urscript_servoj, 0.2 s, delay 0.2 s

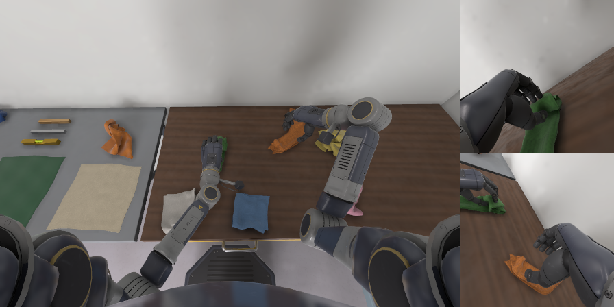R joints 13 26 7 99 36 -97 -48, 511 -219 963, 12 10 -99, 75 64 15, 45, tips 15 17 125, 21 77 125, 4 77 125, -12 77 122, -28 79 110. L joints 17 -3 -45 78 -110 -28 112, 536 46 839, 75 -3 -66, -66 2 -75, 23, tips 15 -28 124, 21 -66 125, 4 -66 125, -12 -65 121, -28 -68 109. Torso joints 623. Base. Head 0 57. Camera 102 -1 1471, 54 0 -84, 0 -100 0
servoj([0.2353, 0.4524, 0.1216, 1.7234, 0.6298, -1.6902, -0.8303]) # right
rq_move(136) # right
set_thumb([0.015, 0.017, 0.125]) # right
set_index([0.021, 0.077, 0.125]) # right
set_middle([0.004, 0.077, 0.125]) # right
set_ring([-0.012, 0.077, 0.122]) # right
set_little([-0.028, 0.079, 0.110]) # right
servoj([0.2914, -0.0569, -0.7907, 1.3667, -1.9145, -0.4905, 1.9538]) # left
rq_move(193) # left
set_thumb([0.015, -0.028, 0.124]) # left
set_index([0.021, -0.066, 0.125]) # left
set_middle([0.004, -0.066, 0.125]) # left
set_ring([-0.012, -0.065, 0.121]) # left
set_little([-0.028, -0.068, 0.109]) # left
set_torso([0.623])
set_base([0.000, 0.000, 0.0000])
set_head([-0.0009, 1.0012])

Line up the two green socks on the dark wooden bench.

set_ring([-0.012, 0.076, 0.122]) # right
servoj([0.2959, -0.0750, -0.7847, 1.3824, -1.9092, -0.4787, 1.9358]) # left
rq_move(196) # left
set_thumb([0.015, -0.027, 0.124]) # left
set_middle([0.004, -0.065, 0.125]) # left
set_ring([-0.012, -0.066, 0.121]) # left
set_little([-0.028, -0.068, 0.110]) # left
